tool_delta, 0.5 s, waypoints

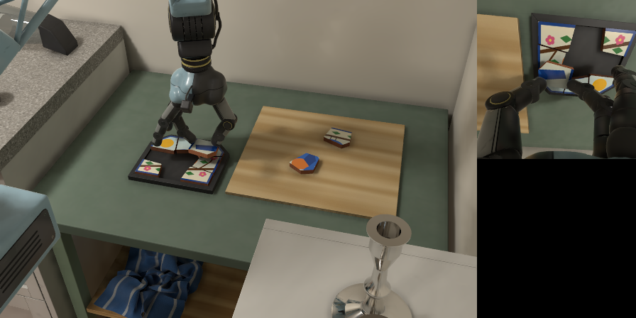R -99 739 983, 1 100 -1, -97 1 24, 34, tips 0 -29 176, 30 98 175, 0 28 177, -30 95 177. Camera 1587, -2 63 77, 100 3 0

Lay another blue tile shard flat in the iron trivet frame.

R514598509499501493485t500508497i500500500m500489497r500500500
